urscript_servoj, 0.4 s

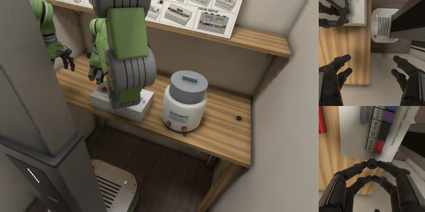R joints -44 -24 44 96 139 139 -20, 289 74 907, -7 22 -97, -96 -26 1, 19, tips 19 -17 146, 18 18 146, -18 6 142, -18 -7 142. L joints -5 -64 43 136 114 154 120, 193 189 958, 0 0 -100, -100 -1 0, 99, tips 18 58 147, 18 -58 147, -18 -57 147, -18 58 146. Torso joints 769. Base. Camera -312 -427 1442, 70 20 -68, 35 -93 8
servoj([-0.7653, -0.4222, 0.7632, 1.6672, 2.4238, 2.4342, -0.3528]) # right
rq_move(217) # right
set_thumb([0.019, -0.017, 0.146]) # right
set_index([0.018, 0.018, 0.146]) # right
set_middle([-0.018, 0.006, 0.142]) # right
set_ring([-0.018, -0.007, 0.142]) # right
servoj([-0.0931, -1.1190, 0.7511, 2.3795, 1.9907, 2.6962, 2.0948]) # left
rq_move(54) # left
set_thumb([0.018, 0.058, 0.147]) # left
set_index([0.018, -0.058, 0.147]) # left
set_middle([-0.018, -0.057, 0.147]) # left
set_ring([-0.018, 0.058, 0.146]) # left
set_torso([0.769])
set_base([0.000, 0.000, 0.0000])

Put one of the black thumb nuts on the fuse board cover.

servoj([-0.7709, -0.4051, 0.6999, 1.6725, 2.5012, 2.3410, -0.3372]) # right
rq_move(247) # right
set_thumb([0.019, -0.012, 0.145]) # right
set_index([0.018, 0.010, 0.144]) # right
set_middle([-0.018, 0.010, 0.144]) # right
set_ring([-0.018, -0.011, 0.144]) # right
rq_move(55) # left
set_index([0.018, -0.057, 0.147]) # left
set_middle([-0.018, -0.057, 0.146]) # left
